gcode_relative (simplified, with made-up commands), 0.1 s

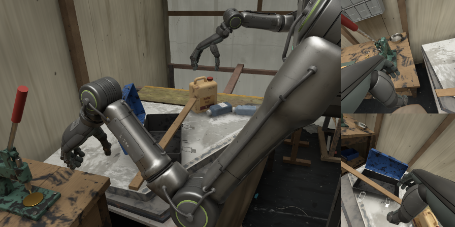R 494 -485 1056, -2 8 -100, 100 5 -1, 85, tips 18 6 148, 25 109 149, 5 108 149, -15 110 145, -33 111 128. L 647 230 1024, -6 -30 -95, -95 -29 15, 65, tips 18 -15 148, 25 -98 149, 5 -97 149, -15 -98 145, -33 -101 130. Camera 171 780 1505, 34 -82 -47, -93 -35 -5

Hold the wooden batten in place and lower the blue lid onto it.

T1 G91 G1 X12.6 Y10.6 Z-2.3 A0.6 B0.5 C0.6 S87.2
T2 G91 G1 X-5.7 Y-4.9 Z-7.6 A-2.7 B1.5 C2.4 S58.2
T2 M100 (thumb) 0.0 -4.0 0.0
T2 M100 (index) 0.0 1.7 0.0
